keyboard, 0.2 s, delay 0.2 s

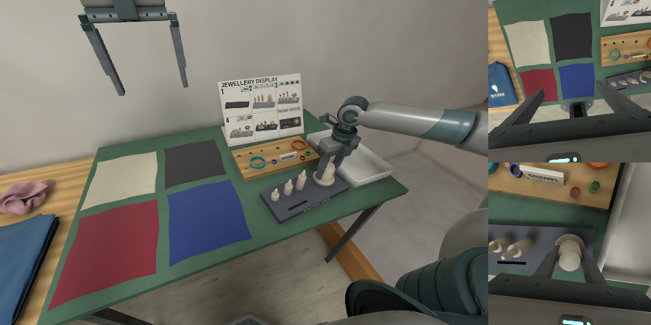R 312 511 483, 0 100 0, 94 0 35, 51. L -210 159 433, 0 100 0, 94 0 35, 128. Base. Head -20 43. Camera 569, 0 68 73, 100 0 0

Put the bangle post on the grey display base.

R> f1 x6
